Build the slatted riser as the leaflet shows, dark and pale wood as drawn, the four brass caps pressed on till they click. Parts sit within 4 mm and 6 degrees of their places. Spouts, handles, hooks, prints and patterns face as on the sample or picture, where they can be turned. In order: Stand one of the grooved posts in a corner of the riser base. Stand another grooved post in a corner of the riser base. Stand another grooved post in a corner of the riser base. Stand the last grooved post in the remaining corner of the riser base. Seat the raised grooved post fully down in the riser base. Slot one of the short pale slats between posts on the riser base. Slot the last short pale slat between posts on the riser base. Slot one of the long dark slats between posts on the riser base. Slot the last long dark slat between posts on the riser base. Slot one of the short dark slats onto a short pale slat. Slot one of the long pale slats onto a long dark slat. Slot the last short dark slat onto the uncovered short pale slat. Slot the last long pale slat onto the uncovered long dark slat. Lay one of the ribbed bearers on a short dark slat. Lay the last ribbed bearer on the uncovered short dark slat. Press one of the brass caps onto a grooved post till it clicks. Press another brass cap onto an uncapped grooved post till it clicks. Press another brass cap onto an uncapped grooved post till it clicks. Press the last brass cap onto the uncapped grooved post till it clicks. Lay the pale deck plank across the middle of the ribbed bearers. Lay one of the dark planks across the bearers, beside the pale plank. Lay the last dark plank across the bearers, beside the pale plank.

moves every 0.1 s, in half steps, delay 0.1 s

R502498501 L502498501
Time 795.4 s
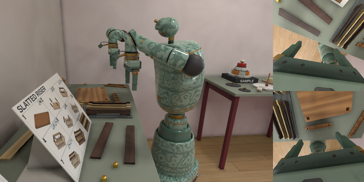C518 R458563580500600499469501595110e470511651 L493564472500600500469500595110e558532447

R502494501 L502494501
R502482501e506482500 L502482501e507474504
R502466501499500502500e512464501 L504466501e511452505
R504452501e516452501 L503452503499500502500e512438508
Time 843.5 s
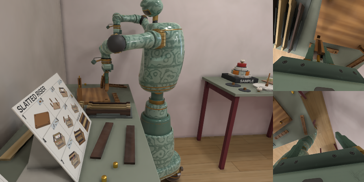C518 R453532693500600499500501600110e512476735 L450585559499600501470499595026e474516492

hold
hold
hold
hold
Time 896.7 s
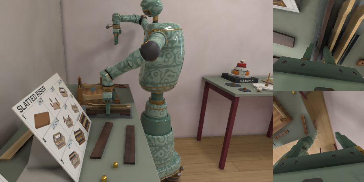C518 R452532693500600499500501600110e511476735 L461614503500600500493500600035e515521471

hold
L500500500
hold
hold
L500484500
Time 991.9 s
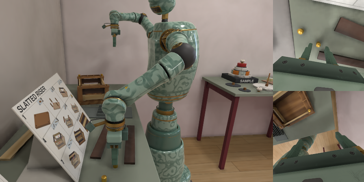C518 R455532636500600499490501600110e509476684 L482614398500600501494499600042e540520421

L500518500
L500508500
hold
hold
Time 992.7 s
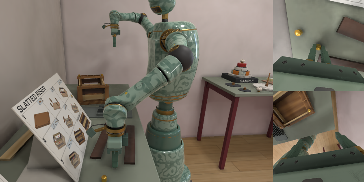C518 R455532637500600499490501600110e509476684 L482618398499600501494499600016e539522421

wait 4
L500498500
hold
hold
hold
L500482500
L499462504
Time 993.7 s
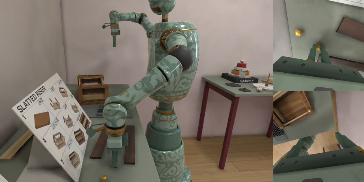C518 R455532636500600499490501600110e509476684 L482618398499600500494500600016e539522421

L497440522
L492428546
L485440573
L481462597
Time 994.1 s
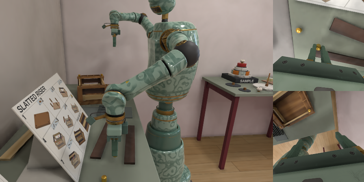C518 R455532636500600499490501600110e509476684 L481606403499600500494500600016e544517420

L476474608
L475478612
L477480613
L478482612e470506501
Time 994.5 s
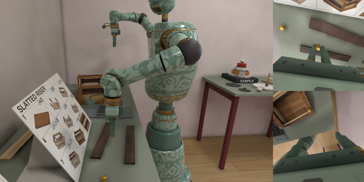C518 R455532636500600499490501600110e509476684 L477600425499600500494500600016e544516420

L478480612e459504503
L476478610
L477480609
L478480612
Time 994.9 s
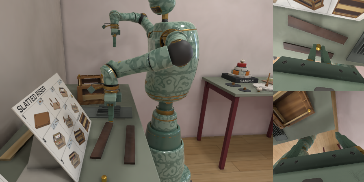C518 R455532637500600499490501600110e509476684 L472595449499600500494500600016e536517421

L478480612
L477480609
L478480612
L478480612502500501500
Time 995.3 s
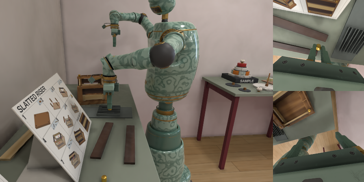C518 R455532637500600499490501600110e509476684 L467591472500600500495500600016e521520425

L477480609e411496547
L477480609e410492554
L476480610
L477480609
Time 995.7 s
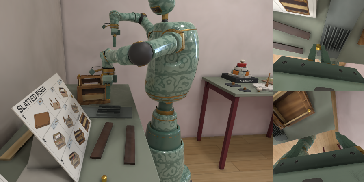C518 R455532636500600499490501600110e509476684 L462587496499600500495500600016e501520435

L479478610
L477478609
L476480610
L477480609
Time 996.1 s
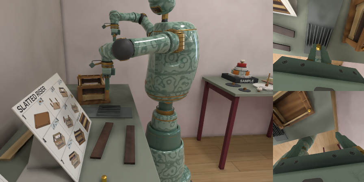C518 R455532637500600499490501600110e509476684 L457582520499600499494501600016e483518453

L477480609
L476478608e460494599
L479480600
L482484592
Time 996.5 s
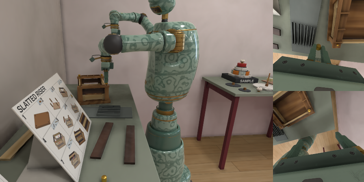C518 R455532637500600499490501600110e509476684 L452578544499600499495501600016e472515474

L485490570
L490496549
L493500524
L497502508
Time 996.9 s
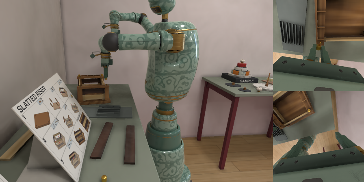C518 R455532637500600499490501600110e509476684 L449576560499600499495500600016e469514490

L499502502
hold
hold
L501500498
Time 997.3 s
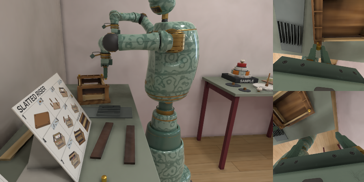C518 R455532637500600499490501600110e509476684 L449576561499600500495500600016e469515491

hold
hold
L503512500
L506526499
L504534498
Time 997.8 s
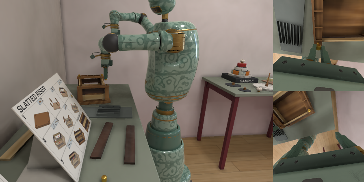C518 R455532637500600499490501600110e509476684 L449578561499600500495500600016e469515491

L503534500
L500528500
L502520501500500500500
L503512500
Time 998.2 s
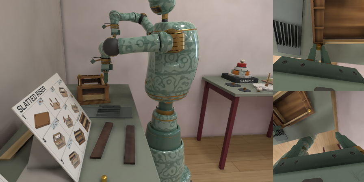C518 R455532637500600499490501600110e509476684 L449585561499600500495500600016e469520491

L501508498
L501504498
hold
hold
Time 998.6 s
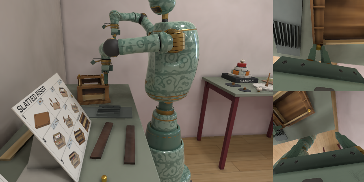C518 R455532637500600499490501600110e509476684 L449586561499600500494500600016e469521491

L500498500
hold
hold
hold
L500500500500500500514
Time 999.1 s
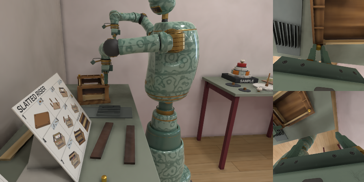C518 R455532637500600499490501600110e509476684 L449586561499600500494500600016e469521491

hold
hold
hold
L501496498
L501490498
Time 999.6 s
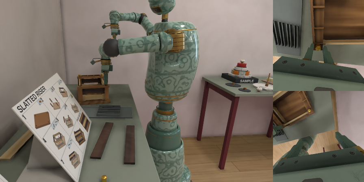C518 R455532637500600499490501600110e509476684 L449586561499600500494500600030e469521491

L503486500
L503484500
L503486500
L500490500
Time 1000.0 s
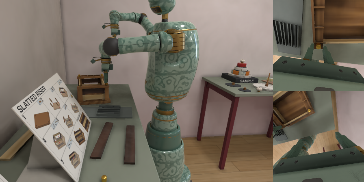C518 R455532637500600499490501600110e509476684 L449584560499600500494500600030e469520491

L500496500500500500470
hold
L502504501
L502512501
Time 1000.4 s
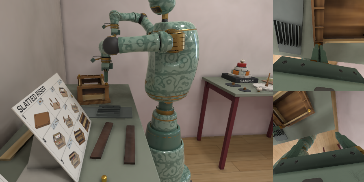C518 R455532637500600499490501600110e509476684 L449583560499600500494500600000e469519491

L503520500
L501526498
L501528498
L501532498
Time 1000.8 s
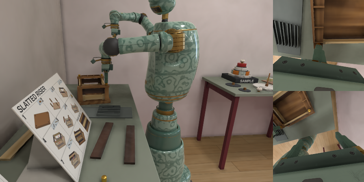C518 R455532637500600499490501600110e509476684 L450585561499600500494500600000e469520491

L501534498
hold
hold
L501518498
L500498493
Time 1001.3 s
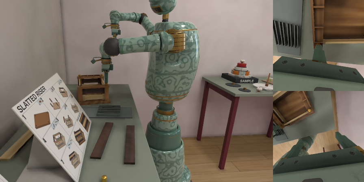C518 R455532636500600499490501600110e509476684 L450585561499600500494500600000e469520491

L504470473500502497500
L509446445500504500500
L515462415500506500500
L518494395500508500500
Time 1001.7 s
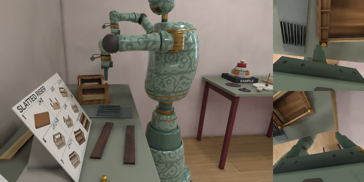C518 R455532637500600499490501600110e509476684 L451578553499600500496500600000e469516485

L516512387500510500500e536516396
L517516385498510499500e545522397
L519516386498510499500
L520516385500510500500
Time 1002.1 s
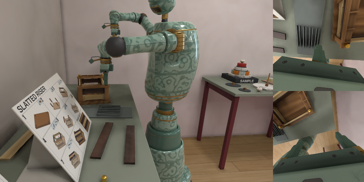C518 R455532637500600499490501600110e509476684 L454581529499600500503500600000e477517463

L519516386498510499500
L517516385498508499500
L517516385498508499500
L519516386498510499500
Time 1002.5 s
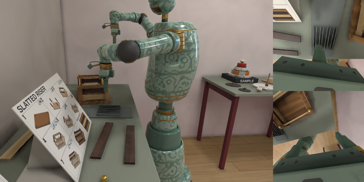C518 R455532637500600499490501600110e509476684 L458584505500600500510500599000e491520444

L519516386498510499500
L518516388500510500540
L517516389500510500540
L517516389497508500530
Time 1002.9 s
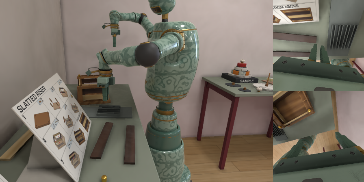C518 R455532637500600499490501600110e509476684 L461588480500600501518499598027e510521430

L518516388497508500500
L518516388498510499500
L517514389500510500500
L516516387500510500500
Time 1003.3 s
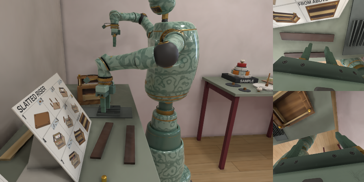C518 R455532637500600499490501600110e509476684 L465591456500600500524500597042e526519423

L518516388497510500500
L518516388497510500500
L517516389500510500500
L516514387500510500500
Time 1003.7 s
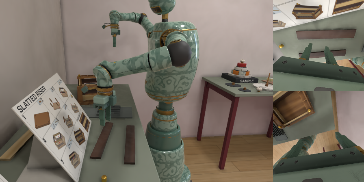C518 R455532637500600499490501600110e509476684 L468595432500600500531500595042e536518421

L519514386498510499500
L518516388497510500500
L517516389497510500500
L516516391500508500500
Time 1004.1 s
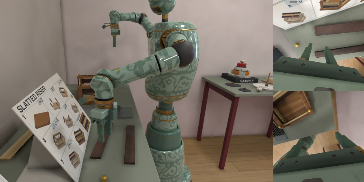C518 R455532637500600499490501600110e509476684 L472598408500600500538500593042e539517421

L515516396500508500500
L514514404497508500500
L509514428497508500500
L507512451
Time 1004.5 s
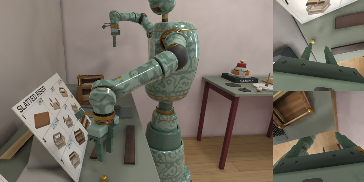C518 R455532636500600499490501600110e509476684 L475602386500600500543500590042e534521422

L503510475
L499506492
hold
L500500500500502500500
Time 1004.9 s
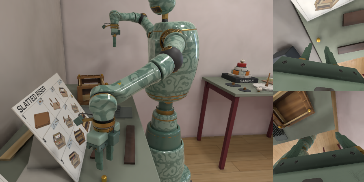C518 R455532636500600499490501600110e509476684 L476604381500600500545500590042e530524423

L500500500
hold
hold
hold
L497512500
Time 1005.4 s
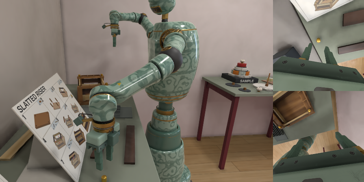C518 R455532636500600499490501600110e509476684 L476604381500600500545500589042e530524423

L494526501502498501500e483508507
L494544501
L496554499
L500550500
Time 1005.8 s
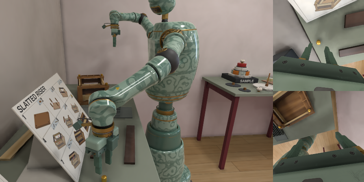C518 R455532637500600499490501600110e509476684 L475609381499600501544500590042e526526424

L502534501
L502520501
L500508500
hold
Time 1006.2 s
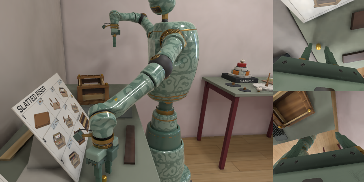C518 R455532636500600499490501600110e509476684 L475618381499600501545500590042e522532427

L500500500
L500500500500500500460
L500500500500500500460
L502498501500500500472
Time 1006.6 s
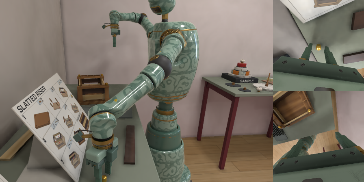C518 R455532637500600499490501600110e509476684 L474618381499600501545500590028e521532427

hold
hold
hold
L500484500
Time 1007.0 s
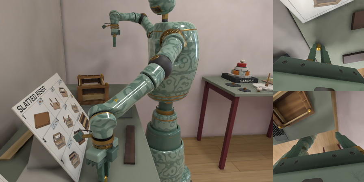C518 R455532636500600499490501600110e509476684 L475618381499600501545500590016e522532427

L500464503
L503436517499496502500
L505416535500488500500
L509418563500480500500
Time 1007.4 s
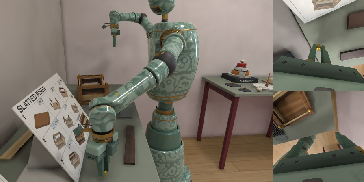C518 R455532636500600499490501600110e509476684 L475611382499600500544500590016e527526424

L511432586502474501500
L513440597503468500500
L515442601503466500500
L515444604503466500500
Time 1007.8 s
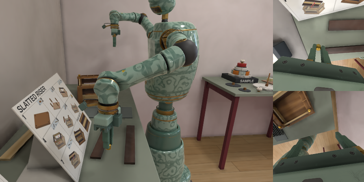C518 R455532637500600499490501600110e509476684 L477595398499600499526501596016e543516420

L513446602503468500500
L513444602503468500500
L512444601503468500500
L513448597503468500500
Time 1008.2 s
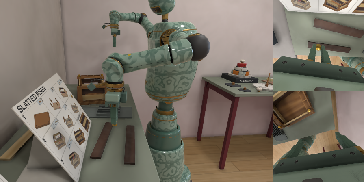C518 R455532637500600499490501600110e509476684 L480583420498600500502501600016e552511420

L512454587501472498500
L509466567501478498500
L504480549503484500500
L502492528503490500500
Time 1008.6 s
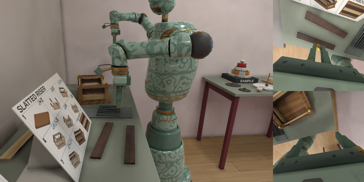C518 R455532637500600499490501600110e509476684 L482573438499600499482500598016e553510421

L504500512
L502502504
hold
hold
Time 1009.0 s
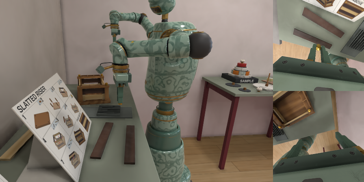C518 R455532637500600499490501600110e509476684 L483573442499600500478499598016e553510421

B501499497
B503496488
B506492476
B509488463
B512484452
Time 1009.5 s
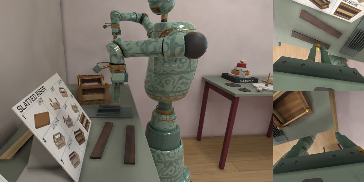C518 R457531641500600500494500600110e512476687 L477573445499600501481499598016e546510422

B514480443
B515477434
B516475428
B518474425
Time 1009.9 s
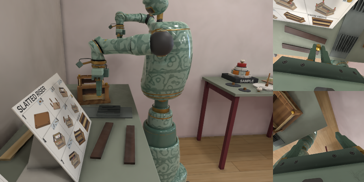C518 R465532664500600499511501599110e528476700 L453573468499600501498499600016e517510433

B518474423
B518474424
B517474426
B516476432
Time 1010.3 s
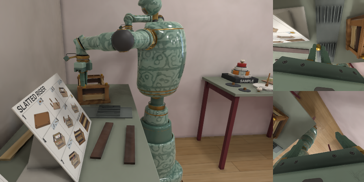C518 R482532692500600499533501595110e552476713 L426573504499600501521499598016e481510455

B514479439
B512483448
B510487459
B508490471
